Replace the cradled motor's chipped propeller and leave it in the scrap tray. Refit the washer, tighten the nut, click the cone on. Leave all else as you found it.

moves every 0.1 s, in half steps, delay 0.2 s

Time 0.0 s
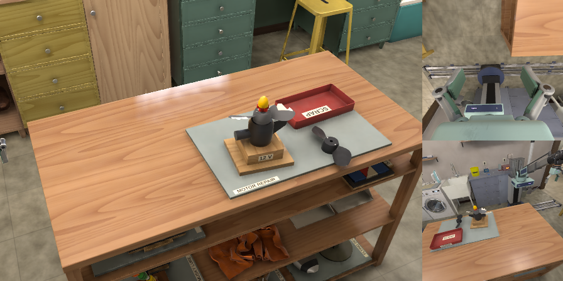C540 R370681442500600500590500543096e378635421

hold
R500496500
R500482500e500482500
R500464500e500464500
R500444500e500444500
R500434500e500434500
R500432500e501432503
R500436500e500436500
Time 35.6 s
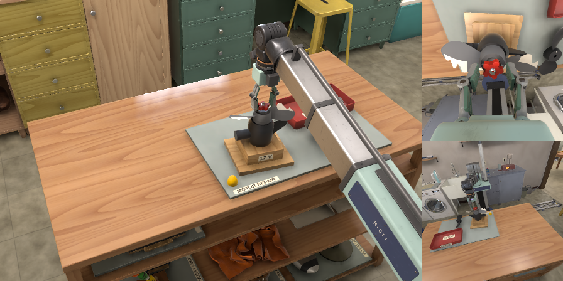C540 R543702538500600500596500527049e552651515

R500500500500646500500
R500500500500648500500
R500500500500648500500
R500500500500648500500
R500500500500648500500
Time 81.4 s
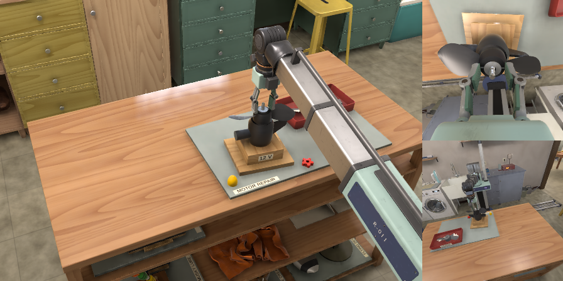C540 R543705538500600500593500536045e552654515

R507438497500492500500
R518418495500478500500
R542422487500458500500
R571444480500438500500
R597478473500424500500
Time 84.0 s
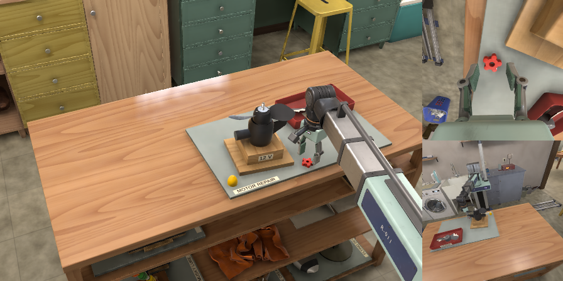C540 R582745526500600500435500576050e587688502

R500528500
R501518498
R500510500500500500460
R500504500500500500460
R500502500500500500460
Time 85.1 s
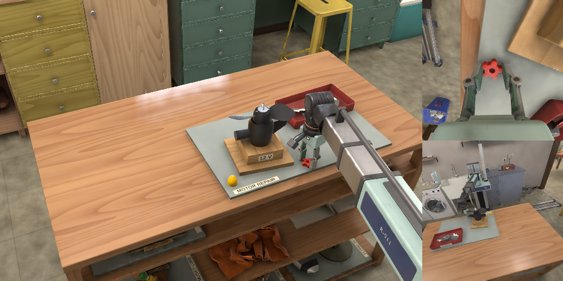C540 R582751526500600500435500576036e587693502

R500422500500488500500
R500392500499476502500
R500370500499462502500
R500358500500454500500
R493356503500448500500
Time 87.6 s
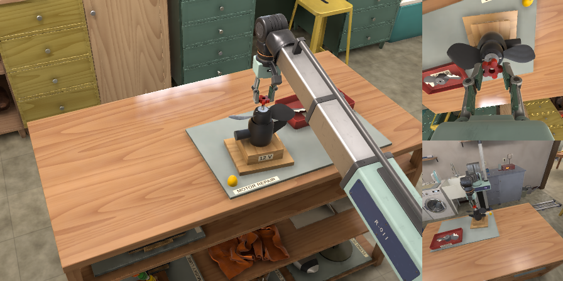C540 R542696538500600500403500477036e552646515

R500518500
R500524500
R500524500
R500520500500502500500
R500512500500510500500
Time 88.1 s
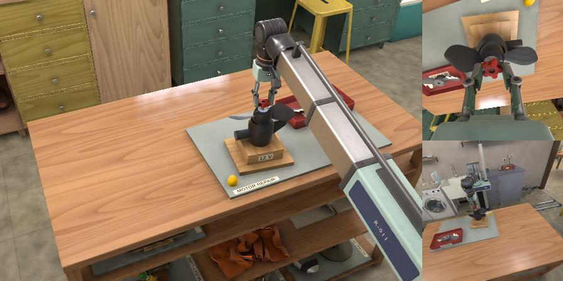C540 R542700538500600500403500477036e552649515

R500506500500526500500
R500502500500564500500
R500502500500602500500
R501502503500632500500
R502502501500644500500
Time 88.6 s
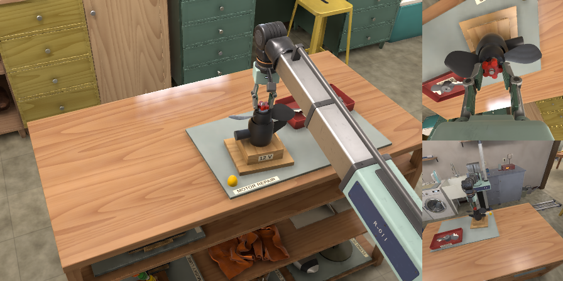C540 R542702538500600500400500497036e552651515

R502502501500648500500
R502502501500646500500
R502502501500646500500
R502502501500648500500
R502502501500648500500
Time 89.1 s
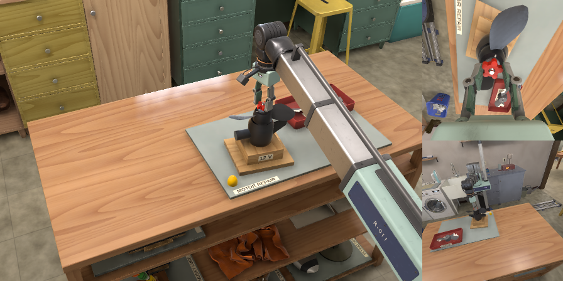C540 R543702538500600500444500583036e552651515

R502502501500648500500
R502502501500648500500
R502502501500648500500
R503502499500648500500
R501502498500648500500
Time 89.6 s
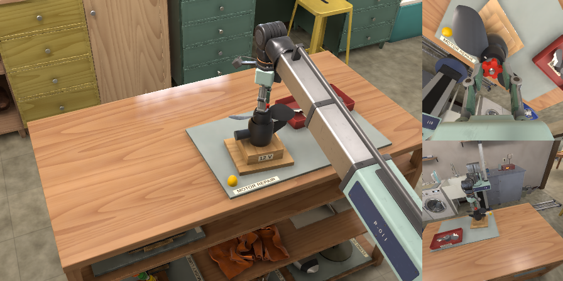C540 R543702538500600500544500590036e552651515

R501500498500648500500
R501500498500646500500
R501500498500646500500
R501500498500646500500
R500500500500648500500
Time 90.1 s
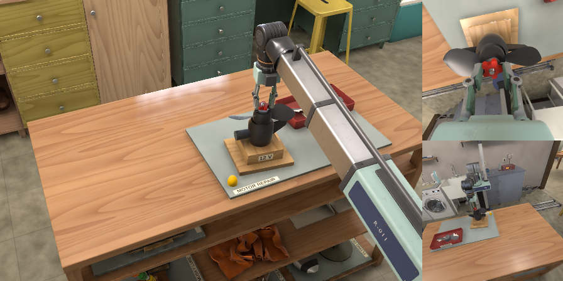C540 R543702538500600500600500507036e552651515

R500500500500648500500
R500500500500648500500
R498500499500648500500
R498500499500648500500
R500500500500648500500
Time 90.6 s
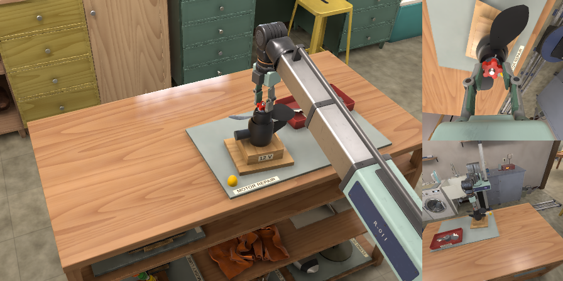C540 R543702537500600500556500417036e552651515

R500500500500648500500
R500500500500648500500
R499500502500648500500
R499498502500640500500
R500498500500600500500
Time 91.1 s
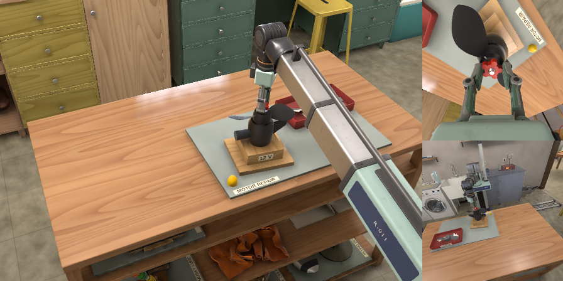C540 R543702537500600500456500410036e552651515

R500498500500556500500
hold
hold
hold
hold
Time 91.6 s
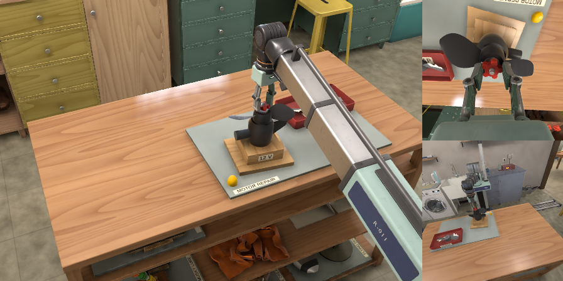C540 R542702537500600500415500447036e552651515

R500498500500490500514
R500498500500474500500
R500500500500436500500
R500500500500398500500
R500502500500368500500
R502500501500356500500
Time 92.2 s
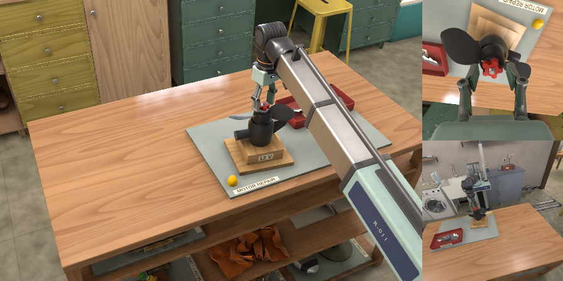C540 R542702537500600500428500431050e552651515

R502500501500354500500
R502500501500354500500
R500500500500352500500
R500500500500352500500
R500500500500352500500
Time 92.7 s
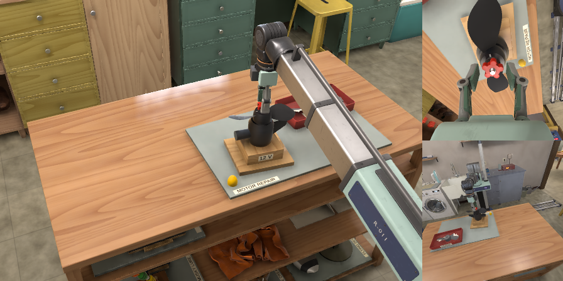C540 R543702538500600500520500402050e552651515

R500500500500354500500
R500500500500352500500
R500500500500352500500
R500500500500352500500
R500500500500354500500
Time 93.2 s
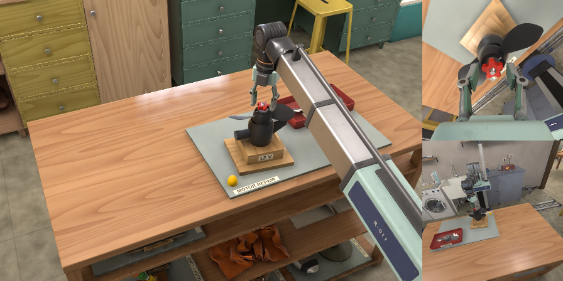C540 R543702538500600500595500469050e552651515

R500500500500354500500
R500500500500352500500
R500500500500352500500
R500500500500352500500
R500500500500354500500
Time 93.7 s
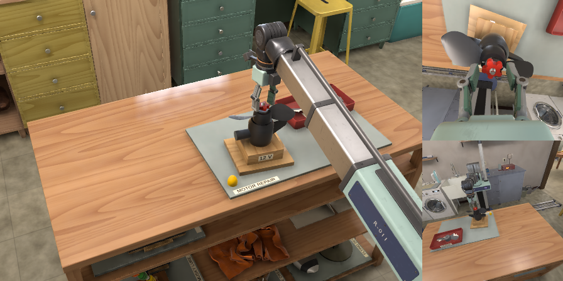C540 R543702538500600500575500566050e552651515

R500500500500354500500
R500500500500352500500
R500500500500352500500
R500500500500352500500
R500500500502352501500
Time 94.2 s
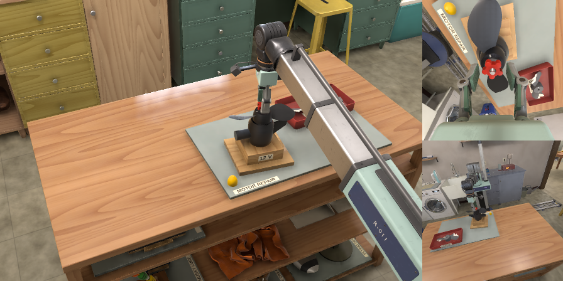C540 R543702538500600500480500598050e552651515

R500500500502352501500
R500500500500352500500
R500500500500354500500
R500500500500362500500
R500500500500400500500
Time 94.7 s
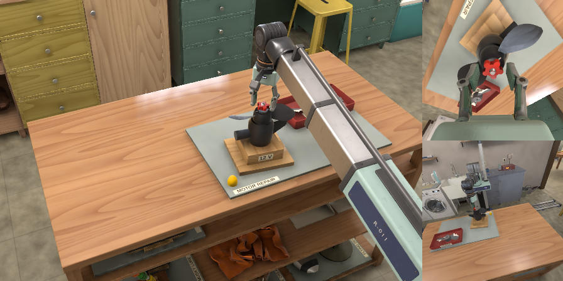C540 R543702538500600500405500531050e552651515

R500500500500444500500
hold
hold
hold
hold
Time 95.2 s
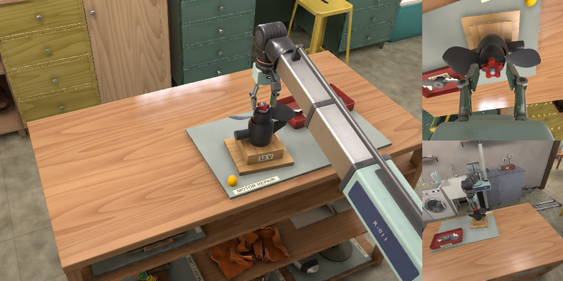C540 R543702538500600500403500477050e552651515

R500500500500510500460
R500500500500526500460
R500500500500564500460
R500502500500602500463
R500502500500632500500
R500502500500644500500
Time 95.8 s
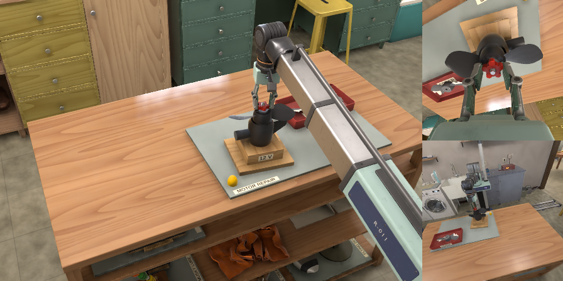C540 R543702538500600500400500497037e552651515

R500502500500646500500
R500502500500646500500
R500502500500648500500
R500502500500648500500
R500502500500648500500
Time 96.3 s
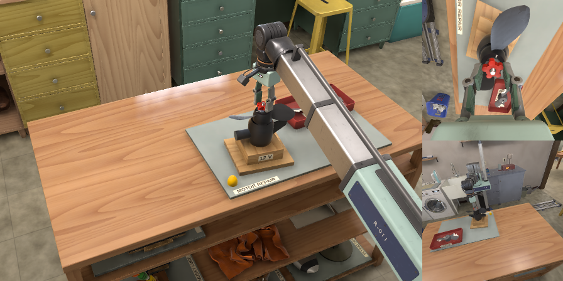C540 R543702538500600500444500583037e552651515

R500502500500648500500
R500502500500648500500
R500502500500648500500
R500502500500646500500
R500502500500646500500
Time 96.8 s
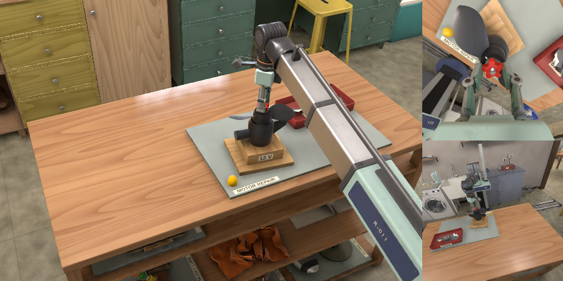C540 R543702537500600500544500590037e552651515

R502502501500648500500
R502502501500648500500
R502502501500648500500
R500502500498648499500
R500502500498648499500
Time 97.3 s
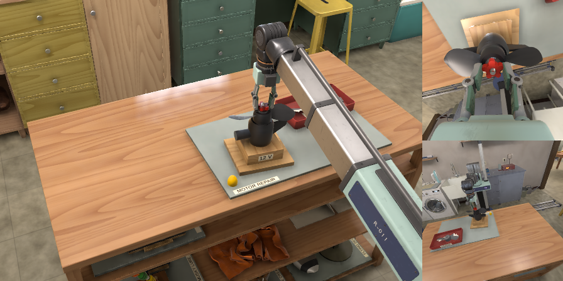C540 R543702538499600500600501507037e552651515

R500502500498648499500
R500502500498648499500
R500502500498648499500
R500502500498646499500
R500502500498646499500
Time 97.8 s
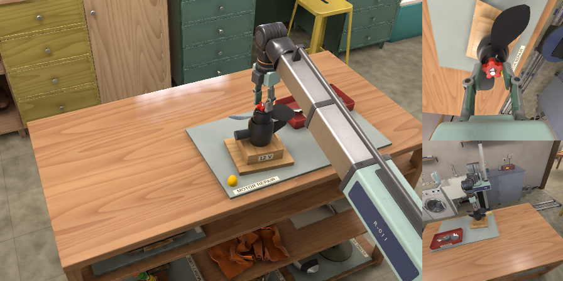C540 R543702538500600500556500417037e552651515

R500502500498646499500
R500502500498648499500
R500502500500648500500
R500502500499640502500
R500502500499602502500
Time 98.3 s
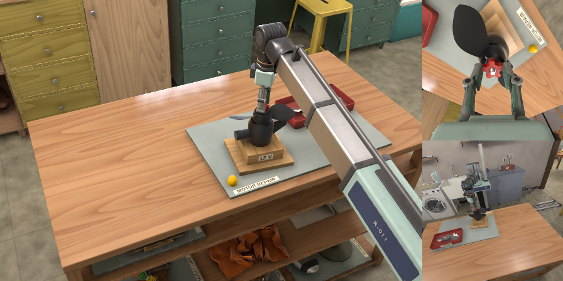C540 R543702538500600500456500410037e552651515

hold
hold
hold
hold
hold
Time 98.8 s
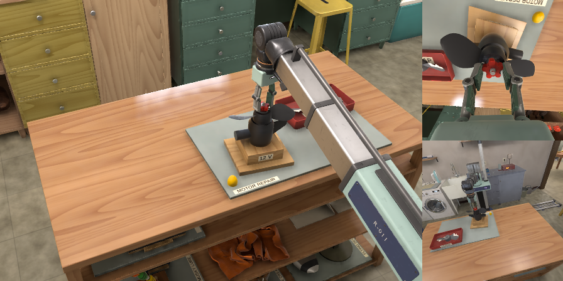C540 R543703538500600500416500446037e552651515

R500500500499490502512
R500500500499474502500
R500500500499436502500
R500500500500398500500
R500500500500368500500
R500500500500356500500
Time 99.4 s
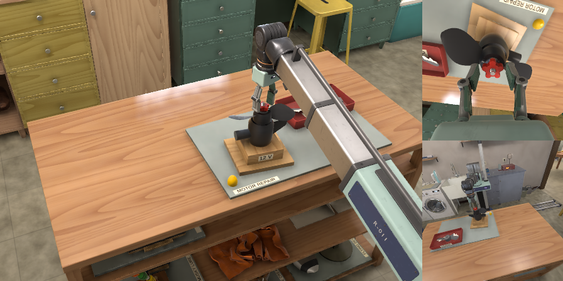C540 R543703538500600500428500431049e552651515

R500500500500354500500
R502500501500354500500
R500500500500354500500
R500500500500352500500
R500500500500352500500
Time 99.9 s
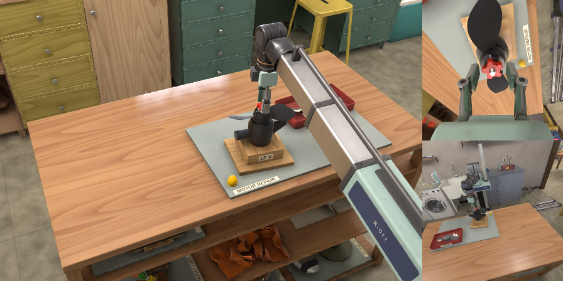C540 R543703538500600500520500402049e552651515

R500500500500352500500
R502500501500352500500
R500500500500352500500
R500500500500352500500
R500500500500354500500
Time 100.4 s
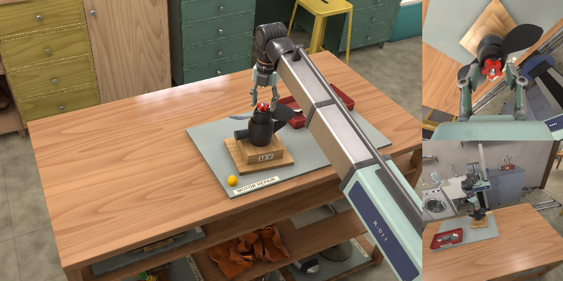C540 R543703538500600500595500469049e552651515

R500500500500354500500
R500500500500354500500
R500500500500352500500
R500500500500352500500
R500500500500352500500
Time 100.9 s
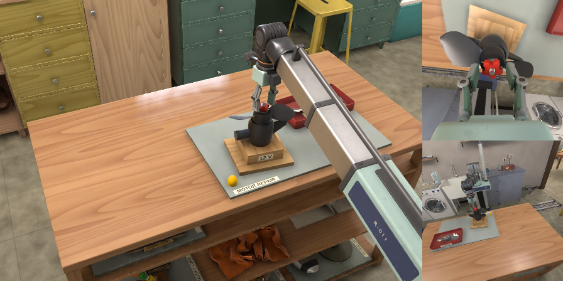C540 R543703538500600500575500566049e552651515

R500500500500352500500
R500500500500352500500
R500500500500352500500
R500500500500354500500
R500500500502354501500
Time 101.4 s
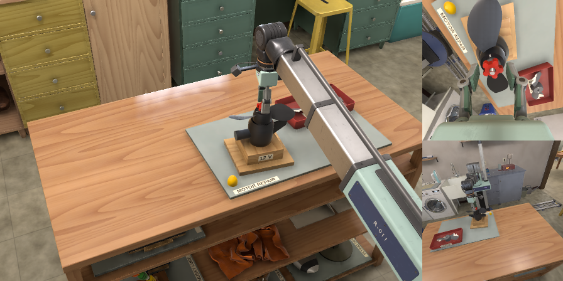C540 R543703538500600500480500598049e552651515

R500500500502354501500
R500500500500352500500
R500500500500352500500
R500500500500360500500
R500500500500400500500
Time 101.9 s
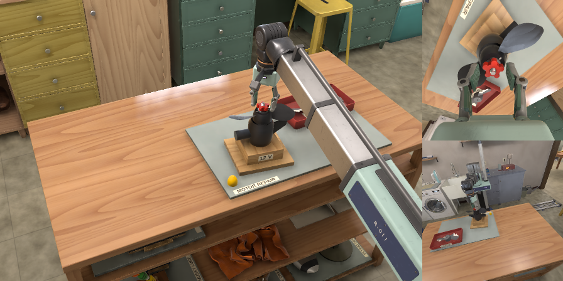C540 R543703538500600500405500532049e552651515

R500500500500444500500
hold
hold
hold
hold
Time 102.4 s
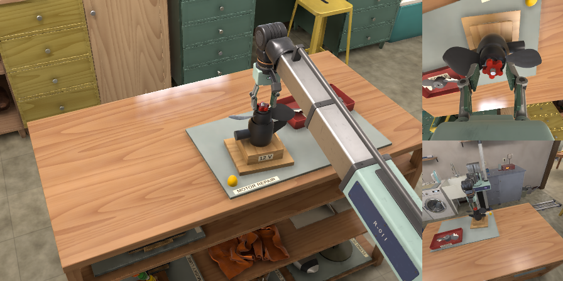C540 R543703538500600500403500477049e552651515

R500500500500510500460
R500500500500526500460
R501500498500564500460
R501500498500602500460
R501502498500632500490
R501502498500644500490
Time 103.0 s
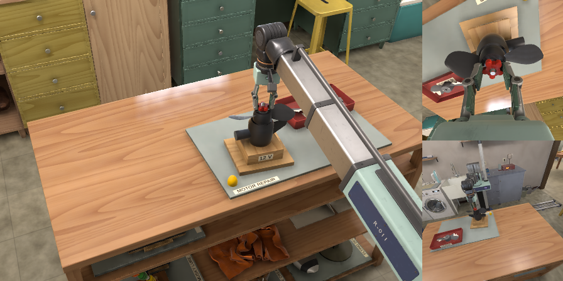C540 R543703538500600500400500497037e552651515

R501502498500648500490
R499502497500648500500
R498502499500648500500
R498502499500646500500
R498502499500646500500
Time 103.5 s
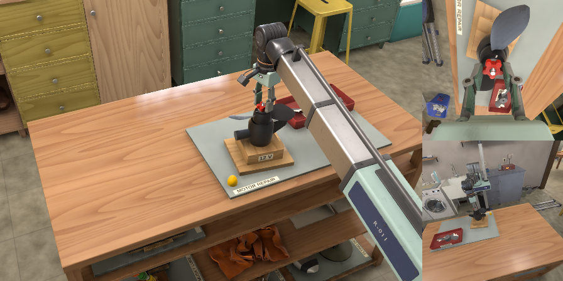C540 R543703537500600500445500583037e552651515

R498502499500646500500
R498502499500648500500
R498502499500648500500
R499502502500648500500
R499502502500648500500
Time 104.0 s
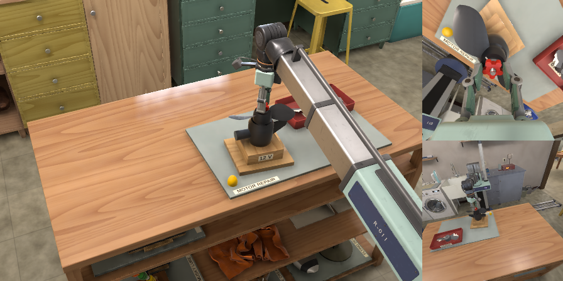C540 R543703537500600500544500590037e552651515

R499502502500648500500
R499502502500648500500
R499502502500648500500
R499502502500648500500
R499502502500646500500
